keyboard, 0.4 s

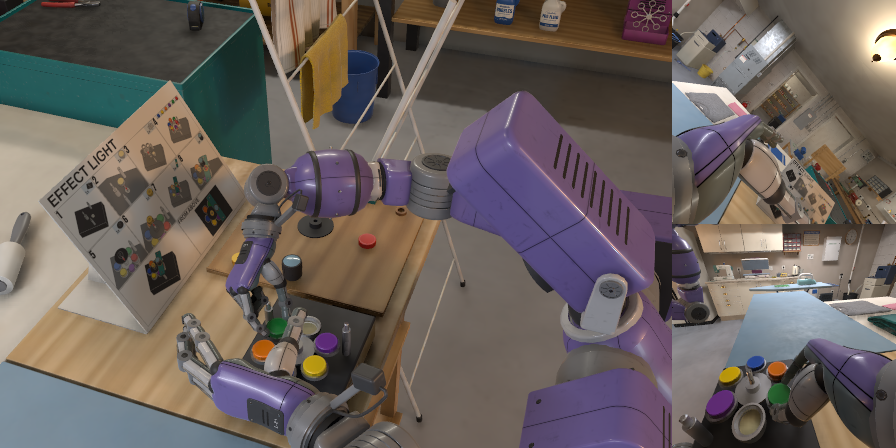R -105 878 805, 41 82 -40, -70 1 -71, 19, tips 15 23 124, 15 70 125, 7 45 63, -10 43 56. L -102 582 533, -16 8 98, 99 4 15, 96, tips 15 12 123, 21 -106 124, 4 -106 125, -13 -107 122. Base. Camera 986, 0 64 77, 100 1 0

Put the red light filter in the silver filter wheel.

R> d2 r20 w2 e1 z4 thumb 0 -3 0 index 0 3 0 middle 0 -1 5 ring 0 -1 4
